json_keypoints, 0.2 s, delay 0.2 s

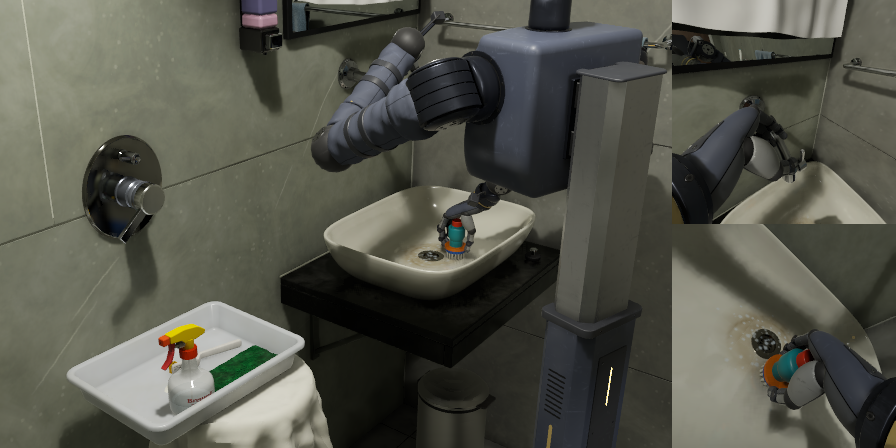R 482 -237 774, 0 0 -100, 96 28 0, 50, tips 17 15 124, 21 80 125, 5 79 125, -13 73 122, -27 75 109. L 573 -138 1213, 22 -64 -74, -97 -3 -26, 20, tips 15 -23 124, 16 -72 126, 6 -43 74, -10 -40 66, -22 -39 59. Base. Camera -911 1148 1622, 75 -54 -38, -58 -81 0
{"right": {"points": [481.6, -236.8, 893.9, 448.4, -246.3, 773.7, 515.6, -226.7, 774.0], "thumb": [16.6, 14.8, 124.1], "index": [21.3, 80.1, 125.2], "middle": [4.8, 79.4, 124.6], "ring": [-12.5, 72.6, 121.6], "little": [-27.4, 74.9, 109.4]}, "left": {"points": [546.6, -61.1, 1301.6, 553.5, -138.3, 1207.8, 591.9, -137.1, 1218.2], "thumb": [14.9, -22.8, 124.4], "index": [15.5, -71.8, 125.7], "middle": [6.2, -43.3, 73.8], "ring": [-9.7, -40.0, 66.1], "little": [-21.5, -39.1, 59.5]}, "base": [0.0, 0.0, 0.000]}

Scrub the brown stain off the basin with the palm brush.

{"right": {"points": [538.7, -256.6, 892.6, 512.7, -264.4, 772.6, 565.5, -249.0, 772.7], "thumb": [16.6, 38.8, 120.1], "index": [20.6, 64.9, 123.1], "middle": [5.8, 69.7, 122.2], "little": [-27.3, 74.7, 109.4]}, "left": {"points": [547.8, -61.5, 1301.2, 554.8, -138.6, 1207.4, 592.6, -137.5, 1217.5], "thumb": [15.0, -23.0, 124.4], "index": [15.5, -71.4, 125.7], "middle": [6.1, -43.4, 74.1], "ring": [-9.7, -40.0, 66.2], "little": [-21.0, -39.1, 59.4]}}
